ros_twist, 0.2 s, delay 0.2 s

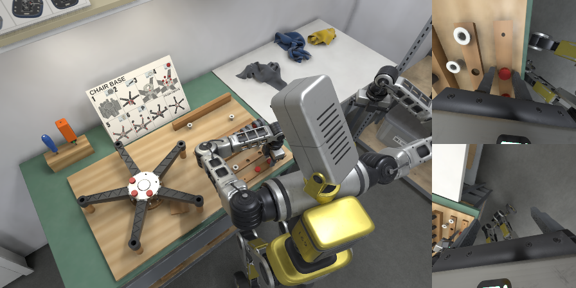R 300 -380 257, 0 0 -100, -57 -82 0, 110. L 341 -33 49, 0 0 -100, -100 -5 0, 39. Base. Camera -231 401 1124, 55 -18 -81, -31 -95 -1

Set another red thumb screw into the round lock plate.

right_twist: {linear: {x: 0.000, y: 0.000, z: 0.000}, angular: {x: 0.00, y: 0.00, z: 0.00}}
right_gripper: {position: 0.110}
left_twist: {linear: {x: 0.000, y: 0.000, z: -0.002}, angular: {x: 0.00, y: 0.00, z: 0.00}}
left_gripper: {position: 0.034}
cmd_vel: {linear: {x: 0.000, y: 0.000}, angular: {z: 0.00}}
